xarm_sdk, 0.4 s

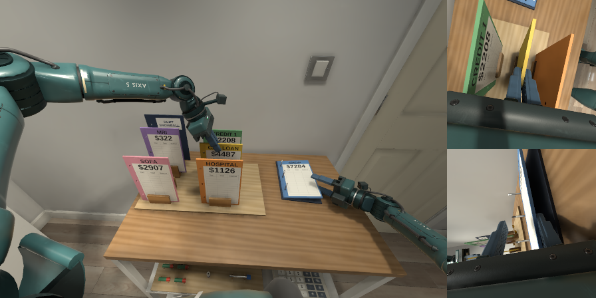R 655 -187 830, 52 83 -23, 5 -30 -95, 49. L 532 177 1009, 11 -44 -89, -97 -24 0, 4. Base. Head 17 37. Camera 112 26 1337, 76 24 -60, 30 -96 0
right.set_servo_cartesian([654.6, -186.6, 829.7, -103.4, -11.3, -29.4])
right.set_gripper_position(379)
left.set_servo_cartesian([531.7, 177.0, 1008.9, -179.9, -26.8, -76.3])
left.set_gripper_position(34)
base.move(0.0, 0.0, 0.0)
head.move(17.2, 37.1)

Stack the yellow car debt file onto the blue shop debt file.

right.set_servo_cartesian([637.3, -213.1, 831.0, -103.3, -11.5, -29.2])
left.set_servo_cartesian([531.9, 177.3, 1057.2, -179.9, -26.8, -76.4])
left.set_gripper_position(3)
head.move(17.1, 37.0)
